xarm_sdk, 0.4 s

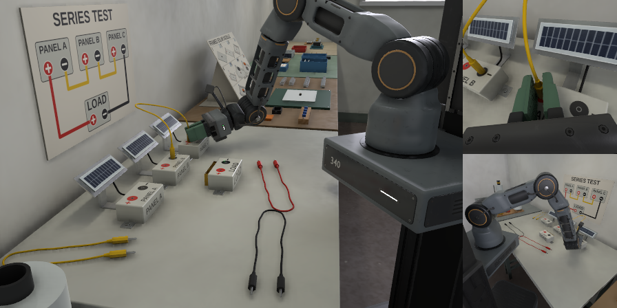R 404 -428 63, 96 -6 -28, -7 -100 0, 12. Base. Camera 677 650 427, -32 -88 -36, -94 35 -1
arm.set_servo_cartesian([404.2, -428.0, 63.3, 179.6, -73.5, -3.4])
arm.set_gripper_position(104)
base.move(0.0, 0.0, 0.0)

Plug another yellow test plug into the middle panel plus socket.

arm.set_servo_cartesian([395.0, -426.3, 63.5, 180.1, -73.2, -3.8])
arm.set_gripper_position(211)
